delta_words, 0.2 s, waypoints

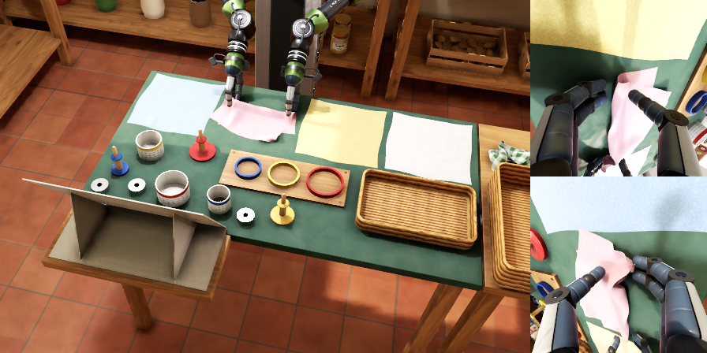R -91 1161 1307, -9 92 -38, 21 39 90, 37, tips 0 -27 145, 12 27 146, -12 27 147. L 95 1161 1264, -9 92 -39, -20 -40 -90, 29, tips 0 22 145, 12 -25 146, -12 -22 146. Base. Camera 1187, 1 76 65, 100 -1 0

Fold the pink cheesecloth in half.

R right 1 up 1 away 3 tipaway 0 open 14t500492500i500507500m500506500 L up 1 away 2 open 21t500511500i500492500m500489500 B500500500
